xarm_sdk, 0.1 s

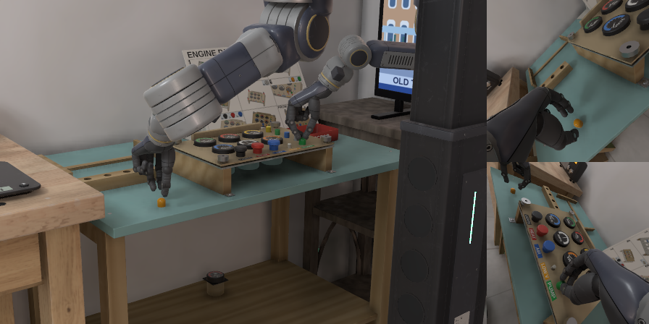R 386 -97 102, 2 1 -100, 77 64 2, 0, tips 15 39 124, 24 56 125, 6 52 122, -10 40 66, -22 39 60. L 377 316 44, 0 0 -100, -98 18 0, 30, tips 15 -24 125, 23 -70 126, 6 -69 125, -10 -40 66, -21 -39 59. Base. Camera -841 1024 500, 76 -58 -27, -61 -80 1
right.set_servo_cartesian([386.4, -97.2, 101.7, 179.0, 0.3, 129.7])
right.set_gripper_position(0)
right.move_thumb(14.7, 39.0, 123.6)
right.move_index(24.0, 55.5, 125.0)
right.move_middle(5.7, 52.0, 121.7)
right.move_ring(-9.7, 40.5, 66.3)
right.move_little(-21.6, 38.9, 60.0)
left.set_servo_cartesian([376.7, 316.1, 44.3, 179.9, 0.1, -100.2])
left.set_gripper_position(269)
left.move_thumb(15.1, -24.1, 124.6)
left.move_index(23.4, -69.5, 125.8)
left.move_middle(6.1, -69.5, 125.3)
left.move_ring(-9.7, -40.0, 66.0)
left.move_little(-21.5, -39.0, 59.3)
base.move(0.0, 0.0, 0.0)

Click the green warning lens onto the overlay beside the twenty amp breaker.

right.set_servo_cartesian([384.2, -98.8, 88.1, 180.1, -0.1, 129.6])
right.move_thumb(15.7, 44.0, 122.1)
right.move_index(23.0, 52.5, 124.0)
right.move_middle(6.2, 55.5, 124.2)
right.move_ring(-9.7, 40.5, 64.3)
right.move_little(-20.6, 38.9, 58.0)
left.set_servo_cartesian([377.5, 316.0, 44.4, 179.8, 0.1, -100.2])
left.move_thumb(15.2, -24.0, 124.6)
left.move_index(23.4, -69.1, 125.7)
left.move_ring(-9.7, -40.0, 66.1)
left.move_little(-21.3, -39.0, 59.2)
